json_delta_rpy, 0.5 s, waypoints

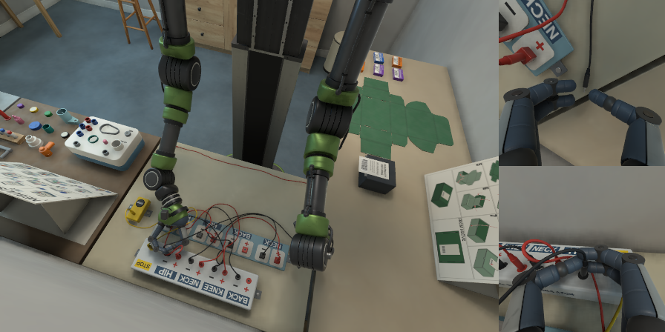R 596 -113 74, 95 15 -27, 17 -99 3, 0, tips 0 -7 127, 12 2 128, -12 12 130. L 460 302 44, 1 0 -100, -78 62 0, 17, tips 0 18 129, 12 -16 131, -12 -16 131. Base. Camera 664 124 810, -52 -10 -85, -28 96 6

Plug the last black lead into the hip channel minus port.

{"right": {"position": {"x": -2.6, "y": -0.7, "z": -7.9}, "thumb": {"thumb_x": 0.0, "thumb_y": 17.4, "thumb_z": -14.3}, "index": {"index_x": 0.0, "index_y": -10.6, "index_z": -8.1}, "middle": {"middle_x": 0.0, "middle_y": -18.2, "middle_z": -10.1}}, "left": {"position": {"x": -0.1, "y": -0.1, "z": 0.1}, "thumb": {"thumb_x": 0.0, "thumb_y": 0.7, "thumb_z": 0.4}, "index": {"index_x": 0.0, "index_y": -0.7, "index_z": 0.3}, "middle": {"middle_x": 0.0, "middle_y": -0.7, "middle_z": 0.3}}, "base": {"forward": -0.1, "left": 0.0, "turn_left": 0.0}}
